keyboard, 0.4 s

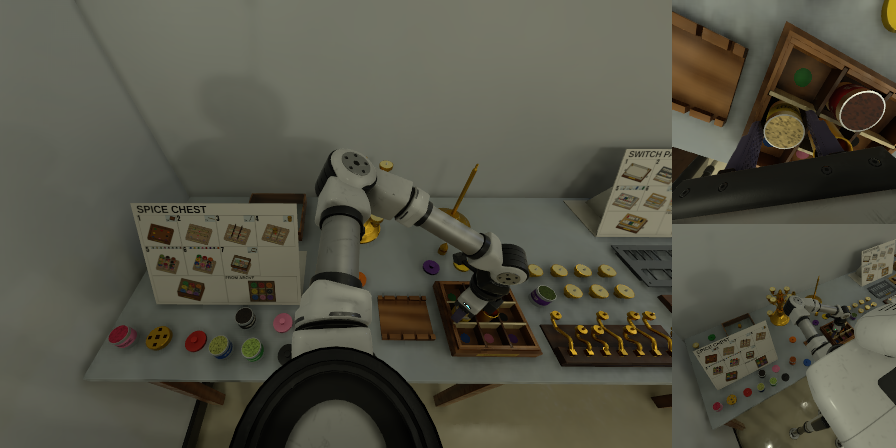R 339 643 270, 0 100 0, 79 0 61, 56. Base. Head 0 48. Camera 697, 0 74 67, 100 0 0

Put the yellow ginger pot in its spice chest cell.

> d2 r20 w1
